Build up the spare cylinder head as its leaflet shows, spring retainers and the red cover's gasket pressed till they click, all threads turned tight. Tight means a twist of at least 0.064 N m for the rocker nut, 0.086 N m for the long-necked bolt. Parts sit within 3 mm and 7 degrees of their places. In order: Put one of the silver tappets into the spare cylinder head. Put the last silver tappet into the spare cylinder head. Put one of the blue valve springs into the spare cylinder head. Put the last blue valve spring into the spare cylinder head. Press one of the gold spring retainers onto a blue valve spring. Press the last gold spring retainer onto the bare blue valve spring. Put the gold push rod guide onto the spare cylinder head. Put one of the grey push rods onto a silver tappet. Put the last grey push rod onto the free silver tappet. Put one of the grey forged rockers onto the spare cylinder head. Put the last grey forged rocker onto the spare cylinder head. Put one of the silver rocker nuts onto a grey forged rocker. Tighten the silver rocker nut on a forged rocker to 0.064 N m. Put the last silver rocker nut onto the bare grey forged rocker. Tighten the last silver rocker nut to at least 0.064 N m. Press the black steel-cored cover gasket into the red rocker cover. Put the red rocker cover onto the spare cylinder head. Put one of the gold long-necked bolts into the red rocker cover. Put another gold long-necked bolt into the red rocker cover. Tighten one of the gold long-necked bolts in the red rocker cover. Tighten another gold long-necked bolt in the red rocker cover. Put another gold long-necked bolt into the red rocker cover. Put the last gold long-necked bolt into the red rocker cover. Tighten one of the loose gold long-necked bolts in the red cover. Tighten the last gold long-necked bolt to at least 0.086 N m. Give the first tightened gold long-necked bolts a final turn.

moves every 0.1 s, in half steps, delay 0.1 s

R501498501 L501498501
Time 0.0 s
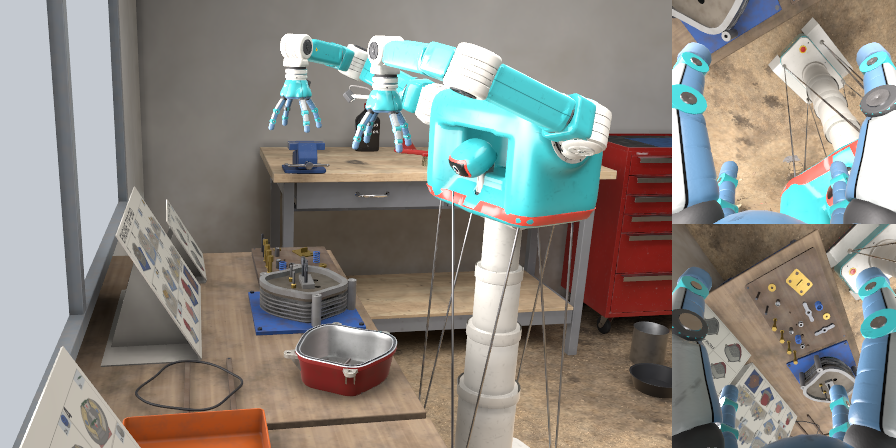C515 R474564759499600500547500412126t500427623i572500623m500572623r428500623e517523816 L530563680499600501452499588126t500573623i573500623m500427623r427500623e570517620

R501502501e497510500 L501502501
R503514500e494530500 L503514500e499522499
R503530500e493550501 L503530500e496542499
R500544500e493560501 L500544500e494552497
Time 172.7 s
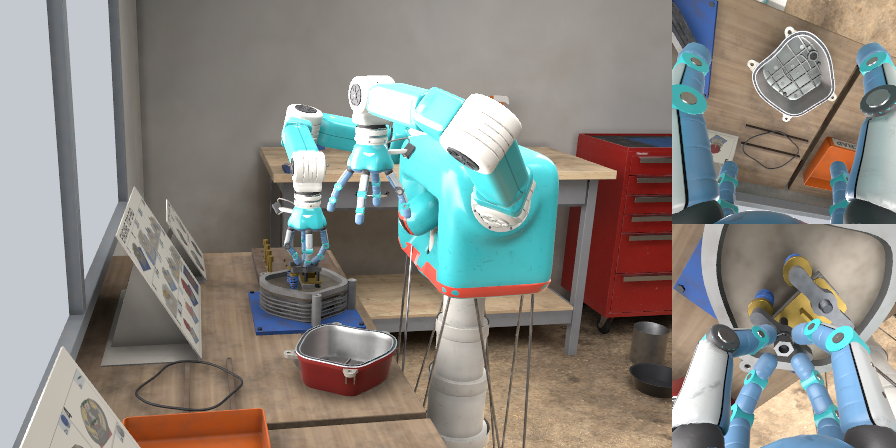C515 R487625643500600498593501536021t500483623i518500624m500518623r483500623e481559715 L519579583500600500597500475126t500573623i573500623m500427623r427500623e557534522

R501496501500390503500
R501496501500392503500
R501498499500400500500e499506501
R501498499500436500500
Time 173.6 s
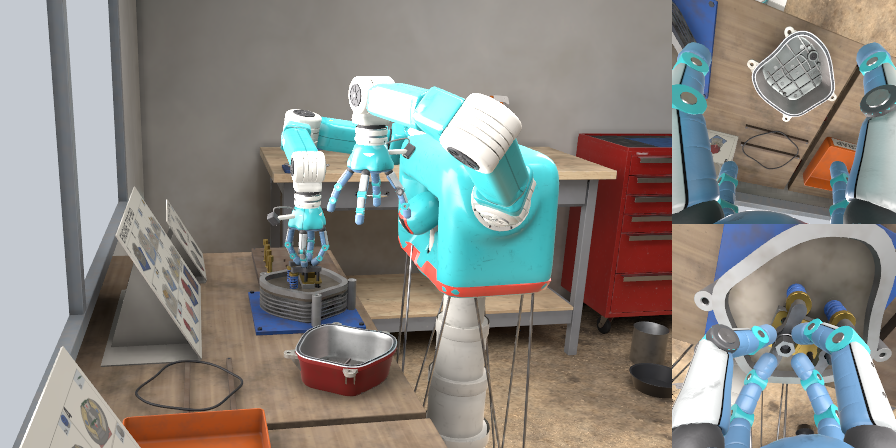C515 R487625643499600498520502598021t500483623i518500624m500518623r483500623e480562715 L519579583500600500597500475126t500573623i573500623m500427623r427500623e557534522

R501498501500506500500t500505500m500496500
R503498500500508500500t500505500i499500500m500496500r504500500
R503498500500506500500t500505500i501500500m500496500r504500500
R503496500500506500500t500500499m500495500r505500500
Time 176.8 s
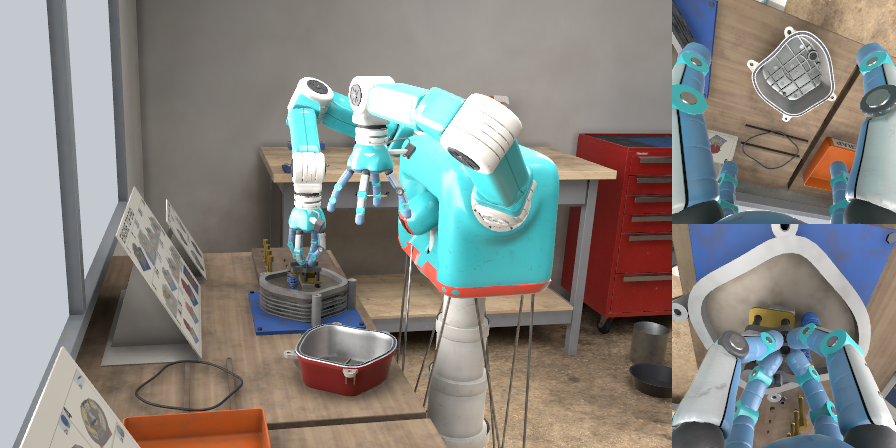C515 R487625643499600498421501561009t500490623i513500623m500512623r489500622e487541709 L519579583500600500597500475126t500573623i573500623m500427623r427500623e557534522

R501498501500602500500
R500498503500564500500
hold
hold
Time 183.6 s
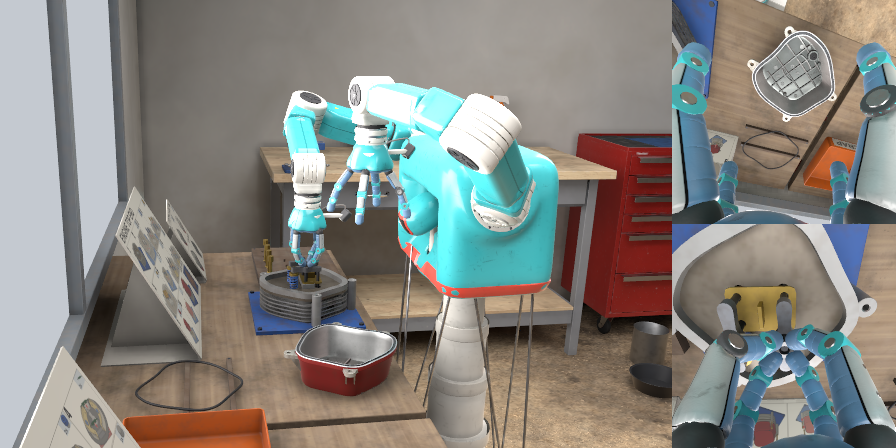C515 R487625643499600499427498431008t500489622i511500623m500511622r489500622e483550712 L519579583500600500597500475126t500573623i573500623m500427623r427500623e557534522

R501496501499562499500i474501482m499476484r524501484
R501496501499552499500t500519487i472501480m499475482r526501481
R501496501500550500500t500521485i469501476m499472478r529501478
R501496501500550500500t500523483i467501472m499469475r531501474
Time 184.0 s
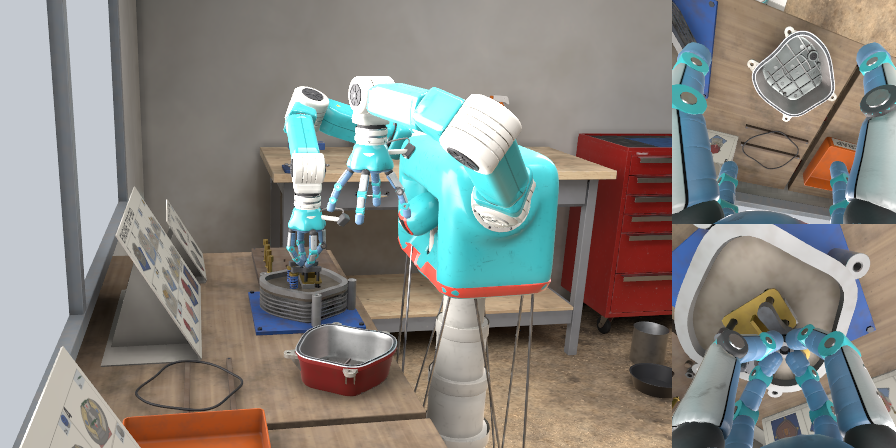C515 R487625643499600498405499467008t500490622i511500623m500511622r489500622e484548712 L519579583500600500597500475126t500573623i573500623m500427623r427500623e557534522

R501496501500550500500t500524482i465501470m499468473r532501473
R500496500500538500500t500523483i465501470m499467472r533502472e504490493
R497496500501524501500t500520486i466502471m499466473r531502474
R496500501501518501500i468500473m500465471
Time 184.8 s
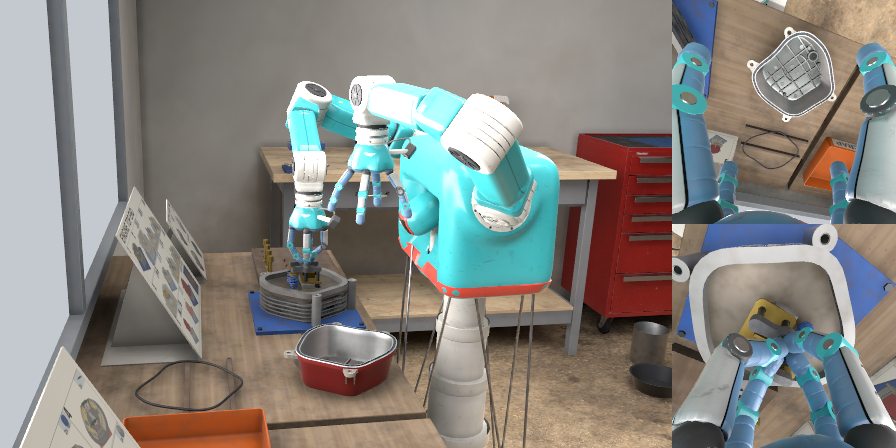C515 R488624643499600498400499508003t500496620i508500622m500512622r490500622e485545711 L519579583500600500597500475126t500573623i573500623m500427623r427500623e557534522

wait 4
Rt500516487i471500475m500468475r530500475
Rt500506494i482500486m500479486r519500486
Rt500493501i500500498m500497497r501500498
R500498500500500500500t500486504i510500502m500507501r491500502
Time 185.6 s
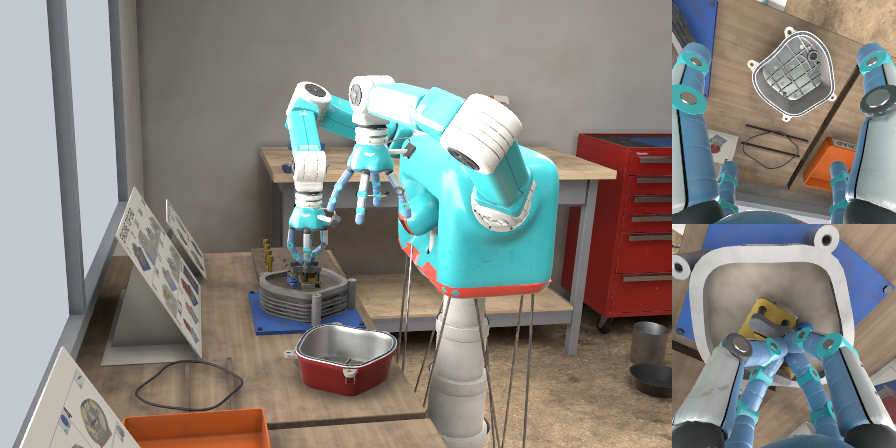C515 R488624643499600498400499503003t500495619i509500622m500512622r490500622e485545711 L519579583500600500597500475126t500573623i573500623m500427623r427500623e557534522

Rt500486504i511500502m500508501r490500502
Rm500509502r489500502
Rm500504501r495500501
Rr499500500
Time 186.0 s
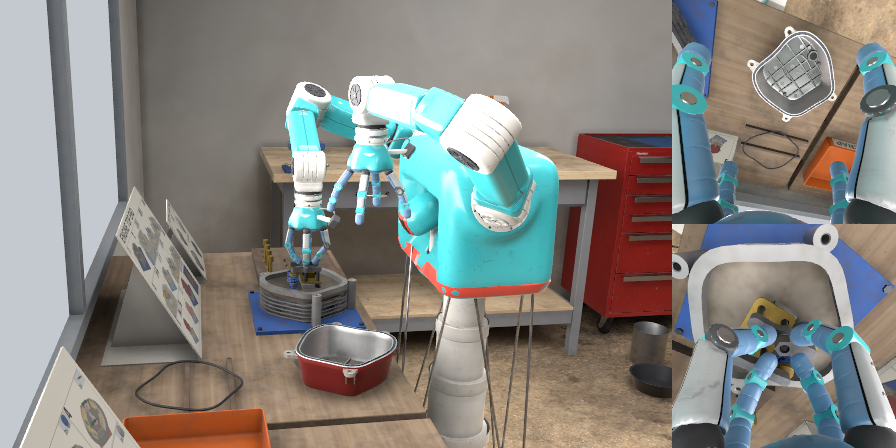C515 R487624643499600498400499503024t500481623i518500623m500519623r480500623e485545711 L519579583500600500597500475126t500573623i573500623m500427623r427500623e557534522

R501490501500498500500
R501470501500496500500r501500500
R500448500500490500500
R501432499500476500500
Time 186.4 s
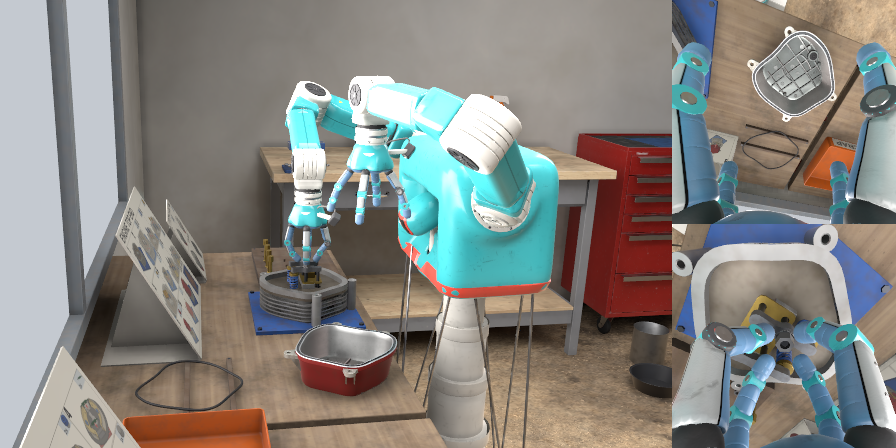C515 R487620643500600498400500500025t500481623i520500623m500520623r480500623e486543713 L519579583500600500597500475126t500573623i573500623m500427623r427500623e557534522

R501426501500466500500
R500430506501464499500e511472511
R497440511501464499500
R494456520500464500500
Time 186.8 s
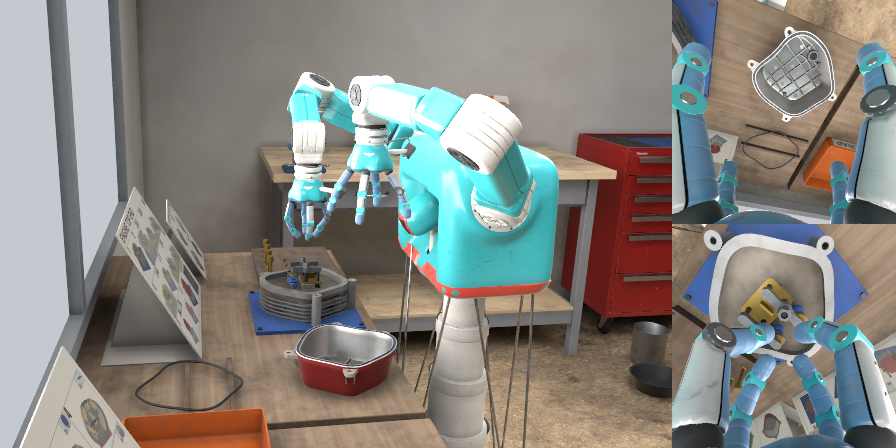C515 R487605644500600498403500476025t500481623i520500623m500520623r481500623e488538716 L519579583500600500597500475126t500573623i573500623m500427623r427500623e557534522

R490476532500464500500
R485498545500466500500
R484514552500466500500
R482526559501464499500
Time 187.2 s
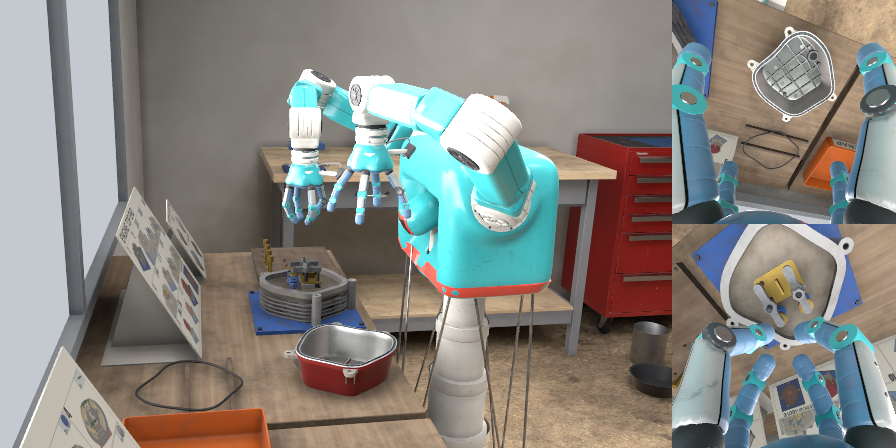C515 R484602652500600498413499451025t500481623i520500623m500520623r481500623e487540725 L519579583500600500597500475126t500573623i573500623m500427623r427500623e557534522

R481532563501464499500
R479534565500464500500
R479534565500464500500e503522561
R479534565500464500500e506520558
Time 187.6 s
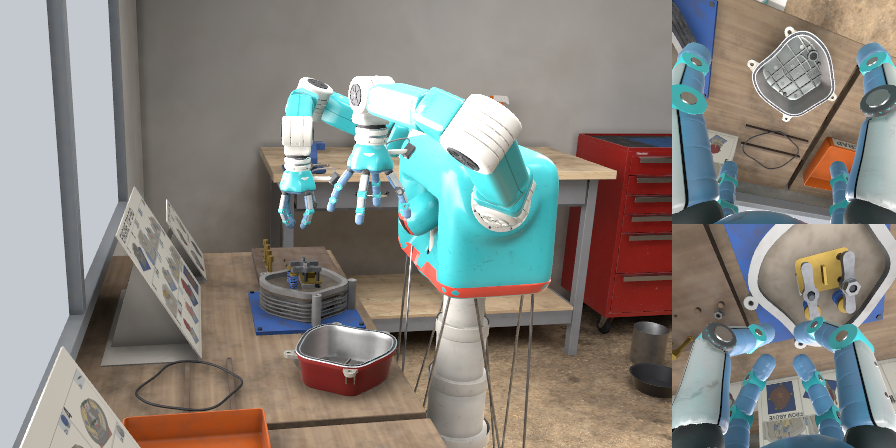C515 R480610666501600499430500429025t500481623i520500623m500520623r481500623e486545739 L519579583500600500597500475126t500573623i573500623m500427623r427500623e557534522

R479534565500464500500e508524557
R479534565500464500500e510524554
R481534563500464500500
R482536559500464500500
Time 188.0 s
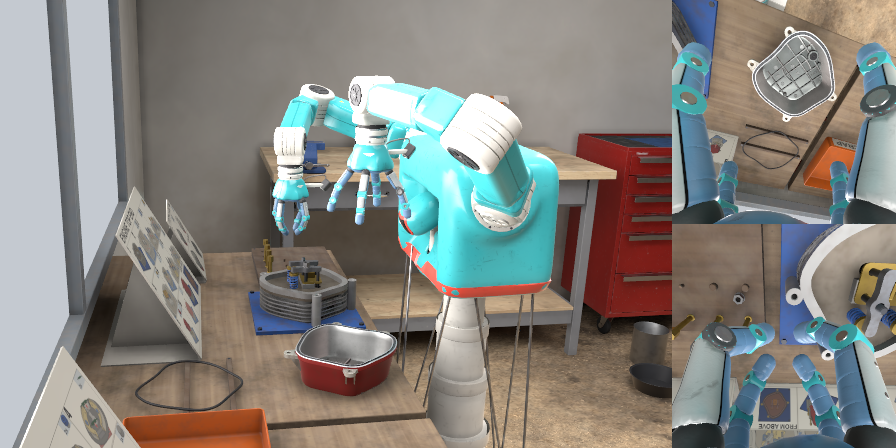C515 R474618680501600499452500412025t500481623i520500623m500520623r481500623e489551751 L519579583500600500597500475126t500573623i573500623m500427623r427500623e557534522

R484540552500464500500
R487548544500464500500
R490554532500464500500
R495560521501464501500
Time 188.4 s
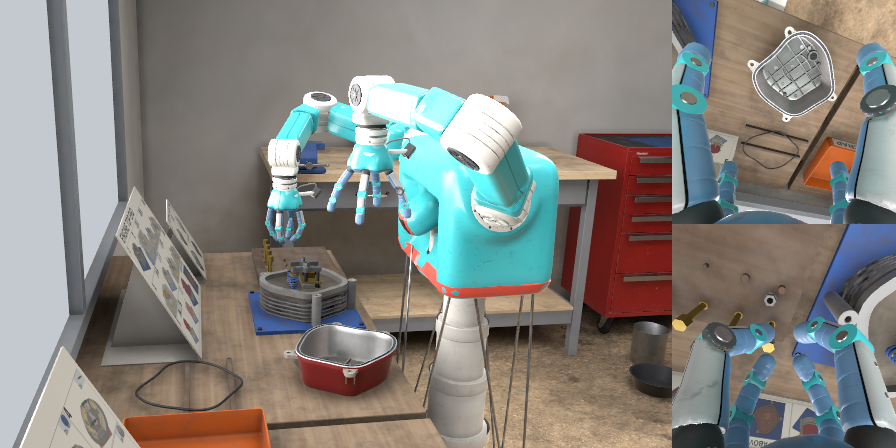C515 R471628691501600500478500402025t500481623i520500623m500520623r481500623e490557758 L519579583500600500597500475126t500573623i573500623m500427623r427500623e557534522

R498564513500466503500
R501566504499468501500e492530494
R501554501500474500500e492524491
R503526500
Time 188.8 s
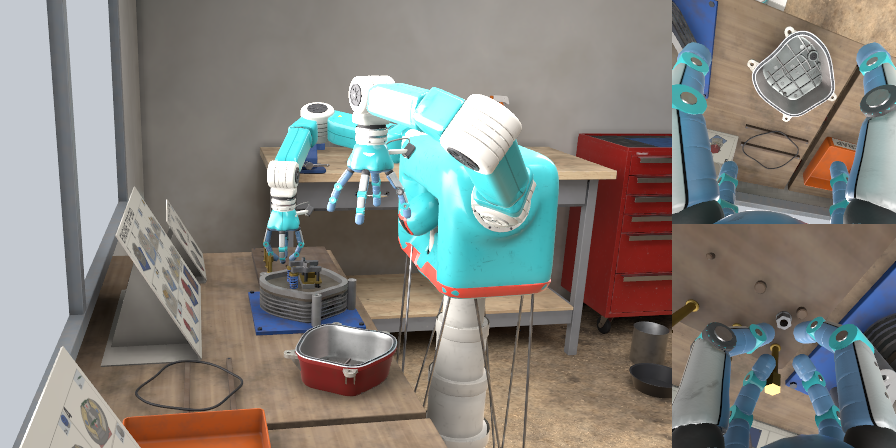C515 R470643693500600500503500400025t500481623i520500623m500520623r481500623e489564757 L519579583500600500597500475126t500573623i573500623m500427623r427500623e557534522

R501504499
hold
hold
hold
R501498501
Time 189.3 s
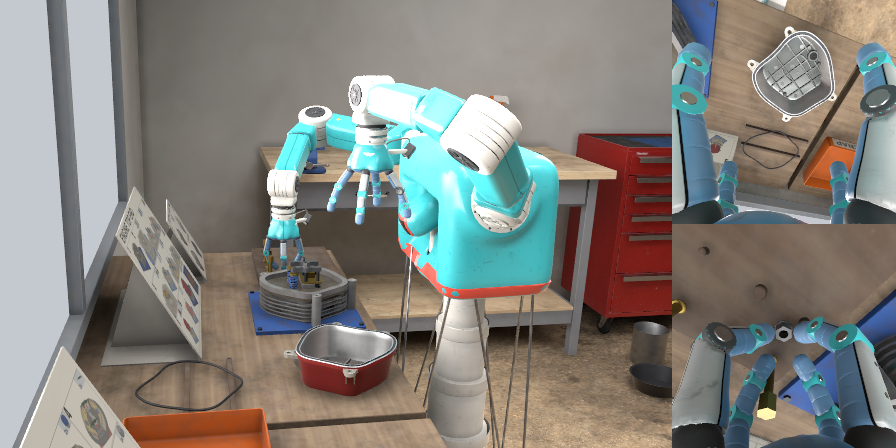C515 R470645693500600500506500400025t500481623i520500623m500520623r481500623e489565757 L519579583500600500597500475126t500573623i573500623m500427623r427500623e557535522

R501502501500498500500
R501506501500496500500
R501508501
R501508504500496500500
R501508504
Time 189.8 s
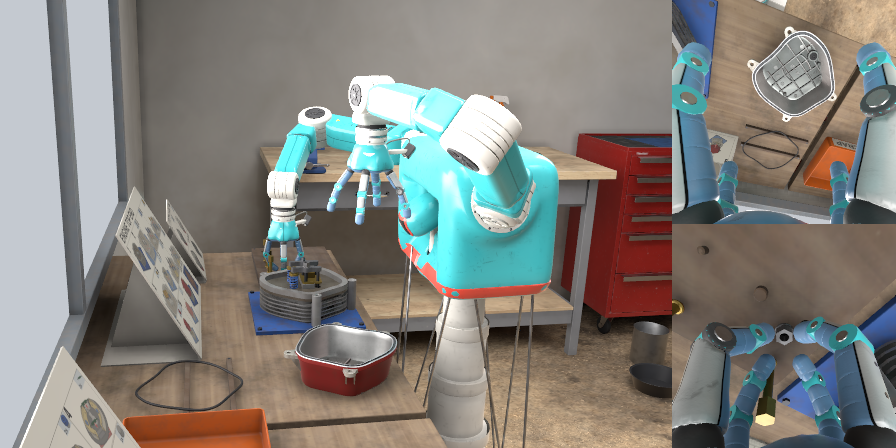C515 R470647693500600500508500400025t500481623i520500623m500520623r481500623e488566757 L519579583500600500597500475126t500573623i573500623m500427623r427500623e557535522

R501508501
R501508501
R501508501
R501508501
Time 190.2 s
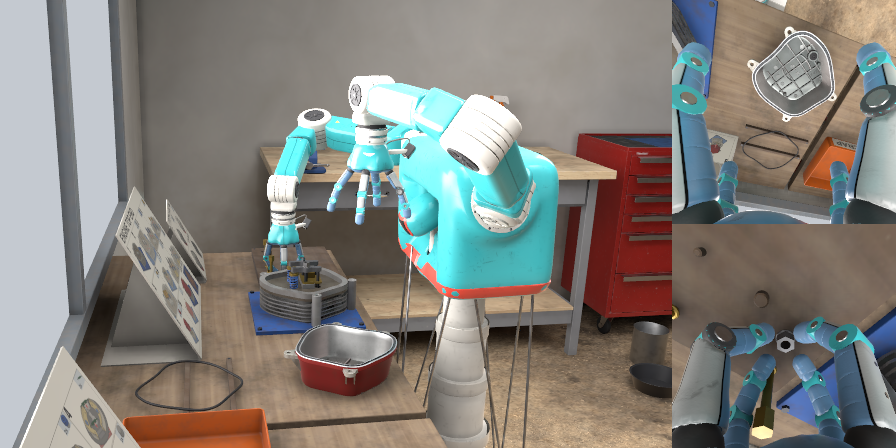C515 R470649694500600501509500400025t500481623i520500623m500520623r481500623e488567757 L519579583500600500597500475126t500573623i573500623m500427623r427500623e557535522

R503508500
R501508499
R501508499
R501496501i499500500
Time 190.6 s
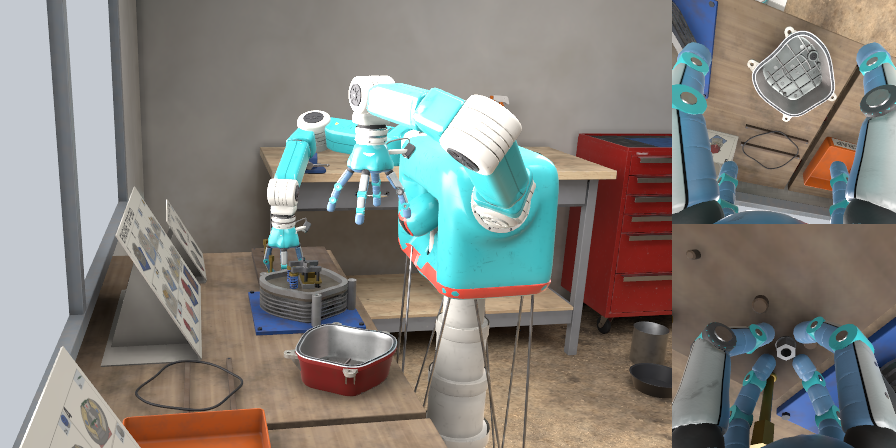C515 R470651694500600500509500400025t500481623i520500623m500519623r481500623e488568757 L519579583500600500597500475126t500573623i573500623m500427623r427500623e557535522

R501496501
hold
hold
hold
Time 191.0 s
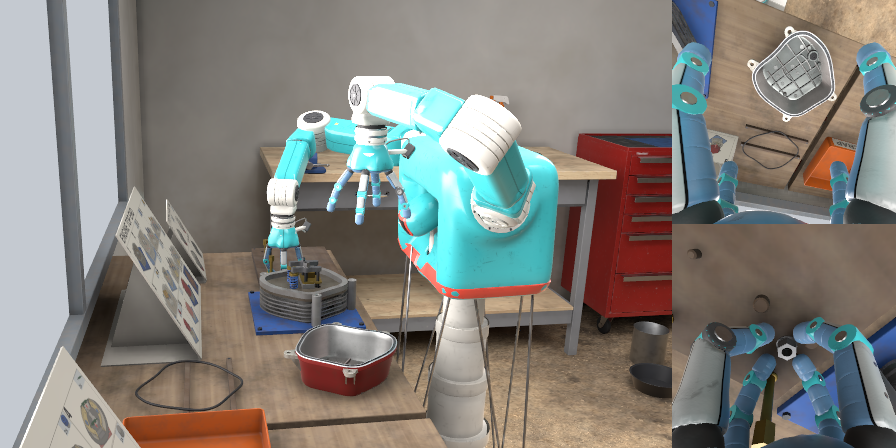C515 R470651694500600500509500400025t500481623i519500623m500520623r481500623e488568757 L519579583500600500597500475126t500573623i573500623m500427623r427500623e557535522

hold
Rt500504500i496500500m500496500r504500500
Ri495500500m500495500r505500500
Rt500504500i494500500m500495500r505500500
Rt500504500i494500500m500495500r505500500
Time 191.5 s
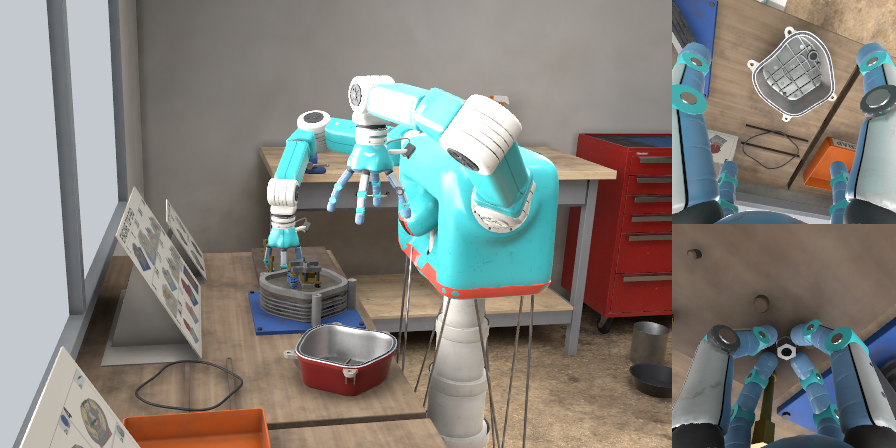C515 R470651694500600500509500400018t500484623i515500623m500516623r485500623e488568757 L519579583500600500597500475126t500573623i573500623m500427623r427500623e557535522

Rt500504500i494500500m500495500r505500500
Rt500504501i494500500m500494500r506500500
Rt500505500i499500499m500499499r501500499
Rt500503498i492500496m500493496r507500496
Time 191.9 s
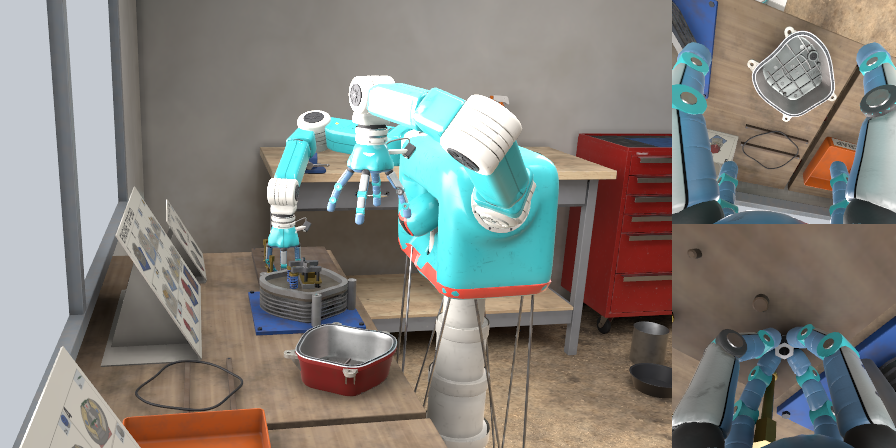C515 R470650694500600500509500400012t500488624i512500625m500513624r487500624e488568757 L519579583500600500597500475126t500573623i573500623m500427623r427500623e557535522

Rt500508495i485500491m500486492r514500492
Rt500512492i478500487m500479488r521500488
R503494500499498501500t500512492i479500487m500480488r520500488
R503476500499496501500
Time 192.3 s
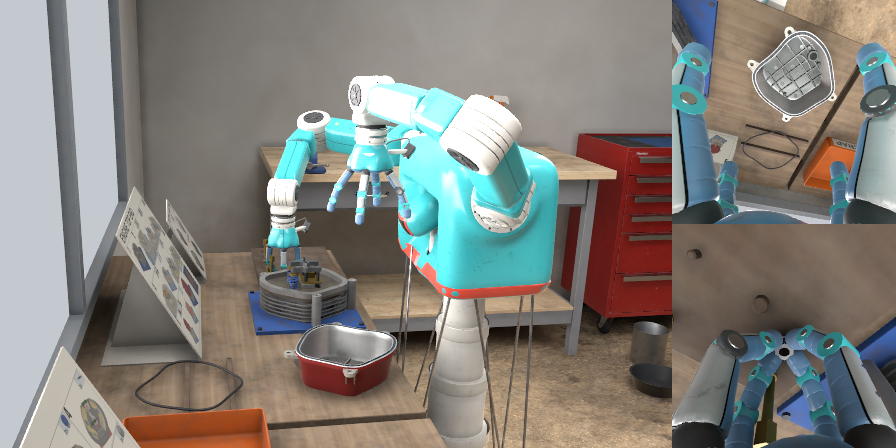C515 R470650694500600500510500400009t500489622i511500623m500512623r488500623e488568757 L519579583500600500597500475126t500573623i573500623m500427623r427500623e557535522

R500452500500494500500
R500428500500488500500
R500410500500480500500
R500402500500476500500
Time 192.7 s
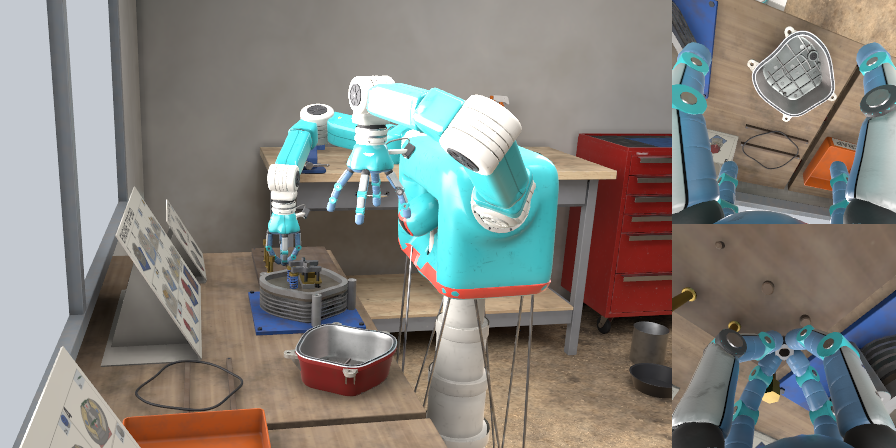C515 R470636694500600500519500402009t500489622i511500623m500512623r488500623e491561759 L519579583500600500597500475126t500573623i573500623m500427623r427500623e557535522

R503400494500474500500
R507402485500474500500e510450493
R512404472500474500500
R518412455501474499500
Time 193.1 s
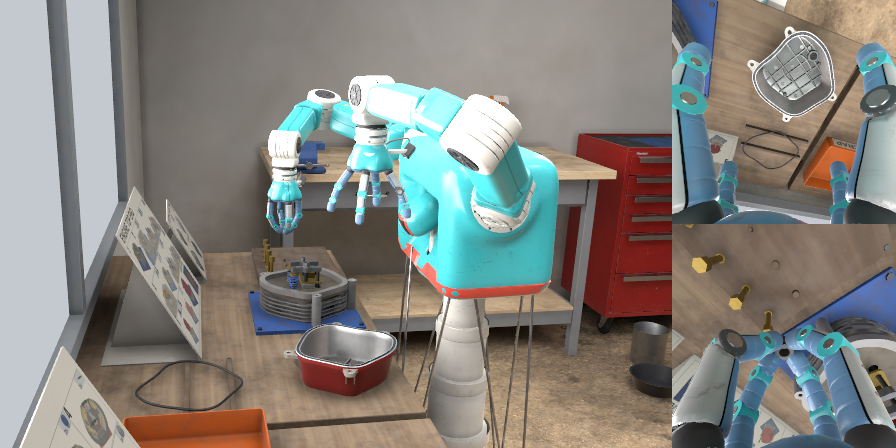C515 R472615690499600500538500408009t500489622i511500623m500512623r488500623e493550759 L519579583500600500597500475126t500573623i573500623m500427623r427500623e557535522

R522422442501474499500
R527438430499474499500
R532454418499472499500
R535474413500472500500e480482422
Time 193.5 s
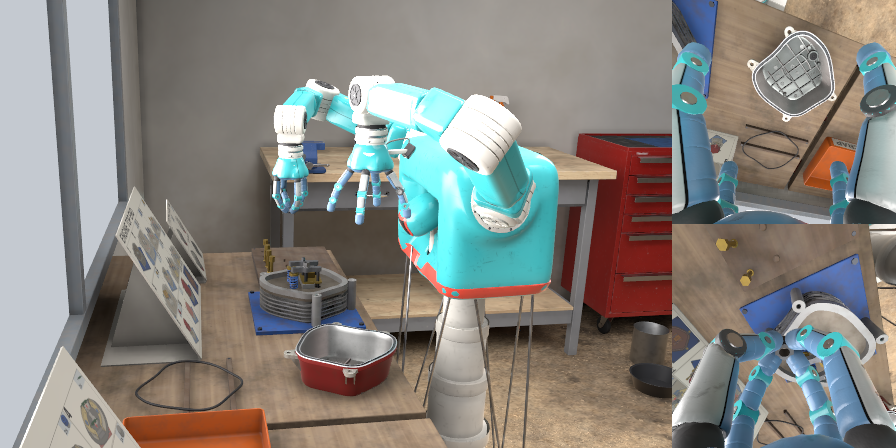C515 R477601675500600500556500417009t500489622i511500623m500512623r488500623e489545746 L519579583500600500597500475126t500573623i573500623m500427623r427500623e557535522

R535492410499474501500e482488415
R535518416499472501500e481504420
R531544428500470500500
R519568456500470500500
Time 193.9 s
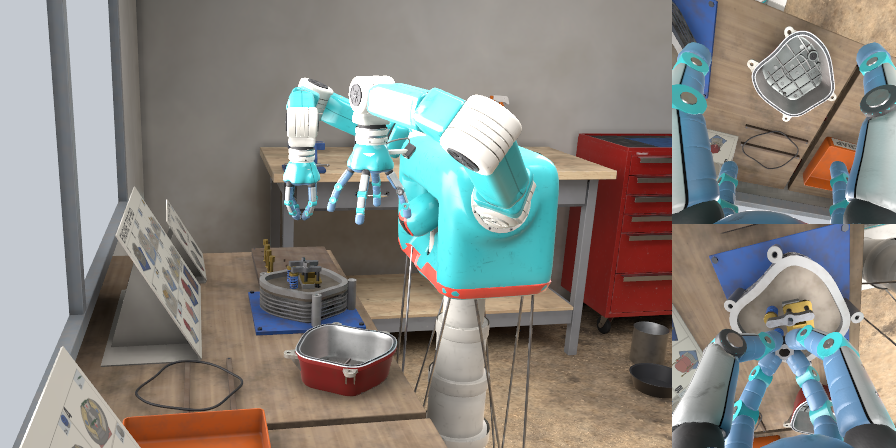C515 R484605657500600500573500432009t500489622i511500623m500512623r488500623e485545728 L519579583500600500597500475126t500573623i573500623m500427623r427500623e557535522

R509580480497474500500
R504570496497482500500
R503550500500488500500
R503524500500494500500
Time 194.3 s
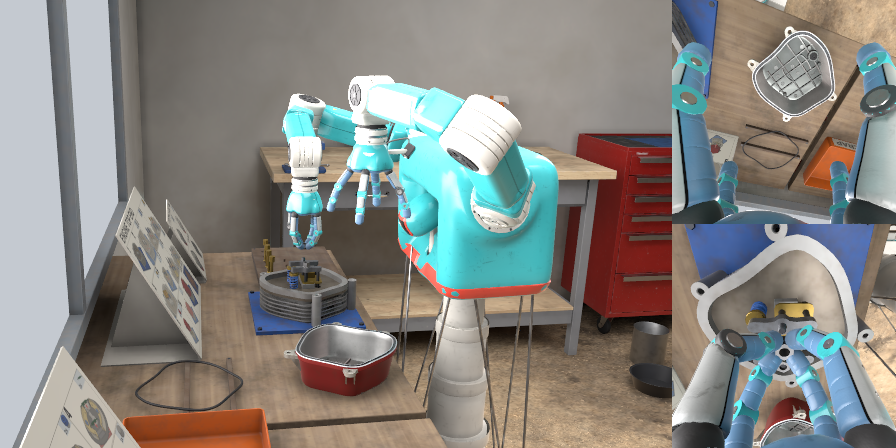C515 R485621654500600500582500443009t500489622i511500623m500512623r488500623e482555725 L519579583500600500597500475126t500573623i573500623m500427623r427500623e557535522

hold
R501498501
hold
R500498500
R500500500499500501500
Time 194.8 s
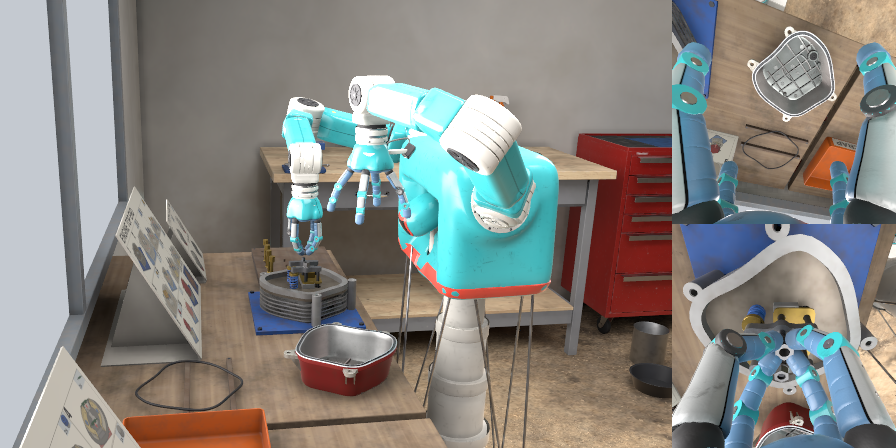C515 R485622654500600500583500444009t500489622i511500623m500512623r488500623e482555725 L519579583500600500597500475126t500573623i573500623m500427623r427500623e557535522

R499504501
R500506503499500501500
R500506500
R500506500499500501500
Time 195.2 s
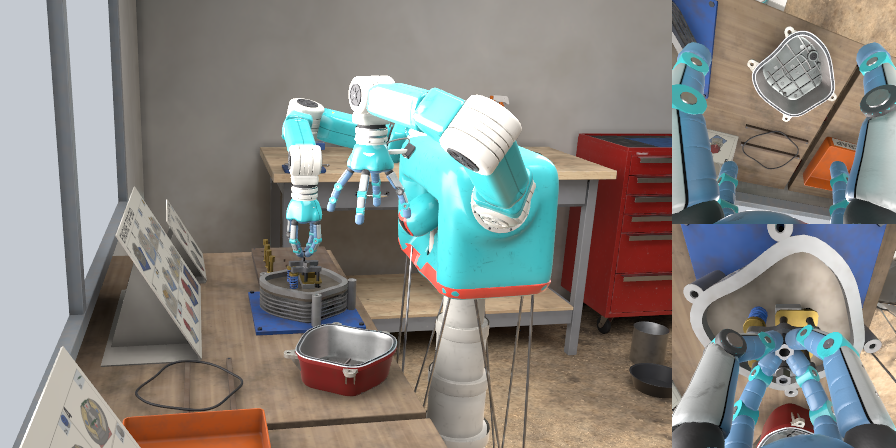C515 R485623654499600499583500444009t500489622i511500623m500512623r488500623e481556726 L519579583500600500597500475126t500573623i573500623m500427623r427500623e557535522

R501506501
R503506500
R503506500
hold
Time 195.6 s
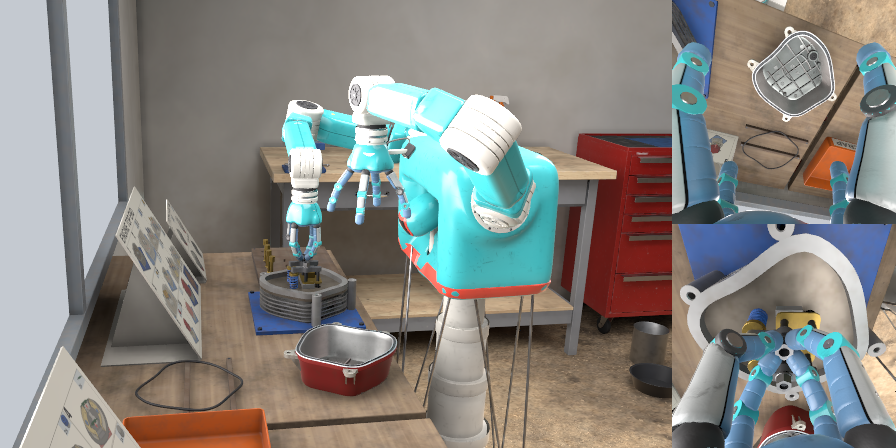C515 R485625654499600498583500444009t500489622i511500623m500512623r488500623e481557726 L519579583500600500597500475126t500573623i573500623m500427623r427500623e557535522

R501498501
hold
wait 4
R501498501500542500500
R501498501500584500500t500510494i480501487r519501488
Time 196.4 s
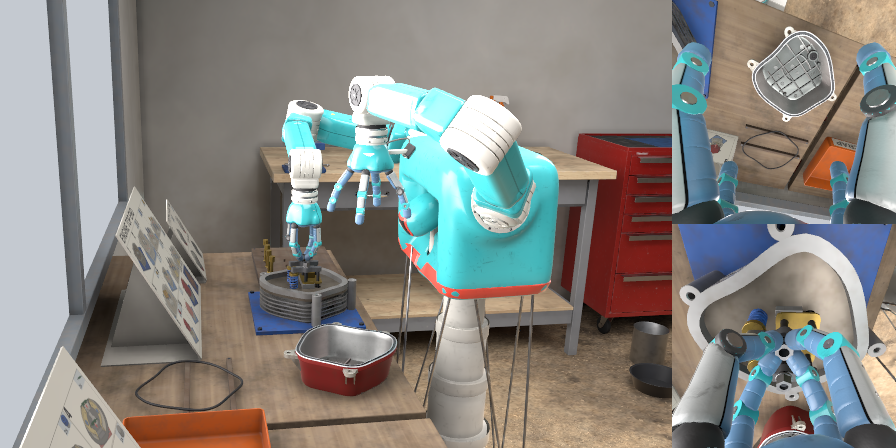C515 R485625654499600498575500434009t500489622i511500623m500512623r488500623e481557726 L519579583500600500597500475126t500573623i573500623m500427623r427500623e557535522

R501498501500598500500i480501488m500481489r519501489
R501498501499598499500e503488497
R501498501499598499500
R501498501501598499500
